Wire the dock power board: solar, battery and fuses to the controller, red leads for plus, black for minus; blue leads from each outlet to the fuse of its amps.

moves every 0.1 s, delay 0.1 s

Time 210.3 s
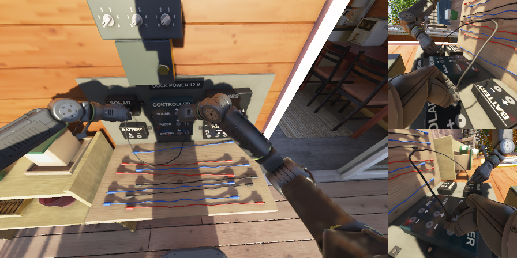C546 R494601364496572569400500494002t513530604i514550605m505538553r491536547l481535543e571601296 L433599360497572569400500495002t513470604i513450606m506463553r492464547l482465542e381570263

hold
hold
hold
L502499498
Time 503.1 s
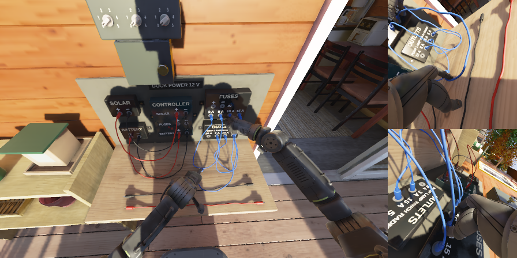C546 R544608367495524597400500495012t513522604i512557605m505537562r491534556l482533550e601609262 L501656314486599509447500415072t511483604i518416606m503381594r491465553l482467548e441631241

hold
hold
hold
hold
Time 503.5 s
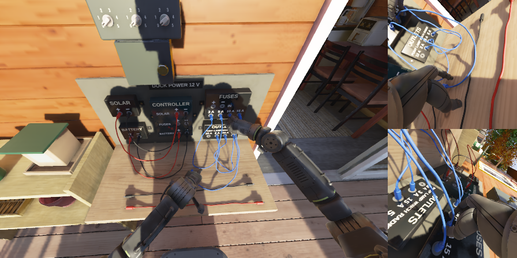C546 R544608367495524597400500495012t513522604i512557605m505537562r491534556l482533550e601609262 L501656314486599509447500415072t511483604i518417606m503381594r491465553l482467548e441631241

hold
hold
hold
hold
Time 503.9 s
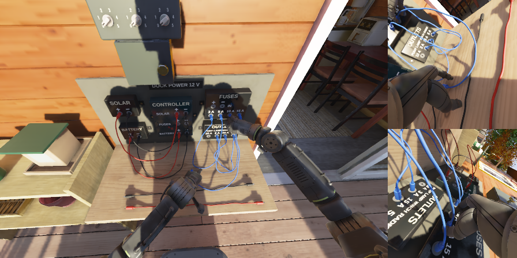C546 R544608367495524597400500495012t513522604i512557605m505537562r491534556l482533550e601609262 L501656314486599509447500415072t511483604i518417606m503381594r491465553l482467548e441631241

hold
hold
hold
hold
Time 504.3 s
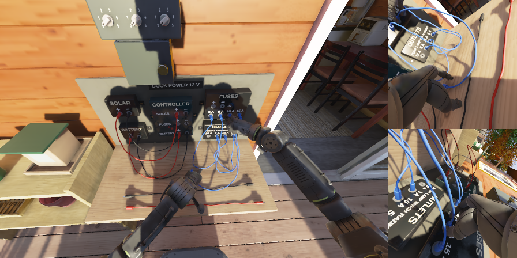C546 R544608367495524597400500495012t513522604i512557605m505537562r491534556l482533550e601609262 L501656314486599509447500415072t511483604i518416606m503381594r491465553l482467548e441631241

hold
L499500499500501500500t501497500i498497499m500504503r500501502l501500502
L499500500502503501500t502495500i495504499m500548510
L499500501504507502500i495510499m501578487
L499499504507511504500i497511499m502569461
